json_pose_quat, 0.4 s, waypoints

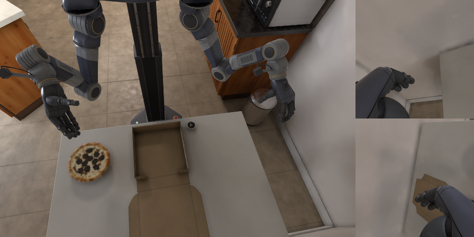R 482 -249 1302, 63 77 0, 49 -40 -78, 96, tips 15 -12 123, 21 106 124, 4 106 125, -13 107 122, -28 104 102. L 465 476 1177, 14 -6 -99, -91 -41 -10, 96, tips 15 12 123, 21 -106 124, 4 -106 125, -13 -107 122, -28 -104 102. Base. Camera 817 10 1829, -49 11 -87, 15 99 3
{"right": {"position": [0.482, -0.249, 1.302], "rotation": [0.548, -0.706, 0.002, -0.448], "gripper": 0.096, "thumb": [0.015, -0.012, 0.123], "index": [0.021, 0.106, 0.124], "middle": [0.004, 0.106, 0.125], "ring": [-0.013, 0.107, 0.122], "little": [-0.028, 0.104, 0.102]}, "left": {"position": [0.465, 0.476, 1.177], "rotation": [0.014, -0.836, 0.544, -0.074], "gripper": 0.096, "thumb": [0.015, 0.012, 0.123], "index": [0.021, -0.106, 0.124], "middle": [0.004, -0.106, 0.125], "ring": [-0.013, -0.107, 0.122], "little": [-0.028, -0.104, 0.102]}, "base": [0.000, 0.000, 0.000]}

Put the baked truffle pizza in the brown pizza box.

{"right": {"position": [0.463, -0.305, 1.208], "rotation": [0.573, -0.656, 0.212, -0.442]}, "left": {"rotation": [0.015, -0.835, 0.544, -0.075]}}
